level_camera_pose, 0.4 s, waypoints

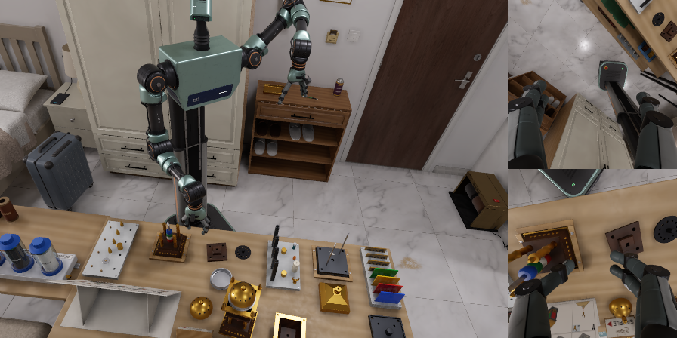R -143 1231 934, 1 100 -1, 99 -2 -17, 51, tips 0 -35 145, 12 33 146, -12 34 147. L 253 796 1385, 0 100 0, -81 0 -59, 126, tips 0 75 145, 12 -74 147, -12 -74 147. Base. Camera 1377, 6 67 74, 100 -9 0
R464808483501600499599498483051t500500500i500500500m500500500 L563699596500600500419500441126t500500500i500500500m500500500 B500500500

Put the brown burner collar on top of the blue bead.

R488829477500600500599500515052i500501500
